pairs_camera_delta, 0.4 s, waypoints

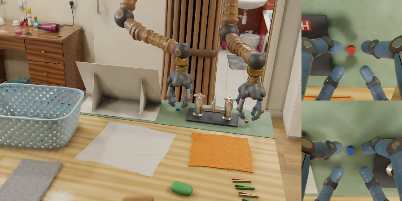R 148 9 1911, -3 90 44, 56 38 -74, 50, tips 0 -35 179, 35 0 179, 0 34 179, -35 0 179. L 487 70 1812, -3 90 44, 83 -23 51, 50, tips 0 36 179, 35 0 178, 0 -33 178, -35 0 178. Base. Camera 899, 2 -90 -44

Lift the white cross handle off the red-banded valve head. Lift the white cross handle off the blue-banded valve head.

R: position x=+37 y=-77 z=-64 rotation rx=+0.0 ry=+0.5 rz=+0.2 grip=+1 thumb thumb_x=+0 thumb_y=+0 thumb_z=+0 index index_x=+1 index_y=+0 index_z=+0 middle middle_x=+0 middle_y=+1 middle_z=+0 ring ring_x=-1 ring_y=+0 ring_z=+0 | L: position x=-32 y=-90 z=-35 rotation rx=+0.0 ry=+0.4 rz=+0.2 grip=+2 thumb thumb_x=+0 thumb_y=+1 thumb_z=+0 index index_x=+1 index_y=+0 index_z=+0 middle middle_x=+0 middle_y=-1 middle_z=+0 ring ring_x=-1 ring_y=-1 ring_z=+0 | base forward=+0 left=+0 turn_left=+0.0
